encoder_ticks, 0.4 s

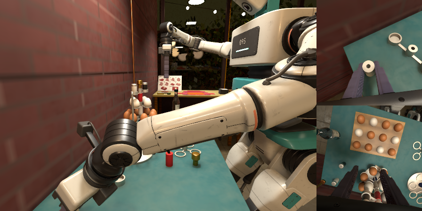R joints 114 55 -97 102 -74 100 -132, 441 -280 308, 0 0 -100, 0 100 0, 56. L joints 58 43 -69 48 -80 39 -40, 689 372 26, 57 -29 -77, -46 -89 0, 25. Torso joints 292. Base. Camera 483 698 339, 1 -98 -21, -100 0 -1
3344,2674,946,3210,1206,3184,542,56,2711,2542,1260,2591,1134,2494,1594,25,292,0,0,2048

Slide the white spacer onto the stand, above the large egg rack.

3344,2674,946,3210,1206,3184,542,56,2754,2623,1202,2792,1027,2490,1806,0,292,0,0,2048
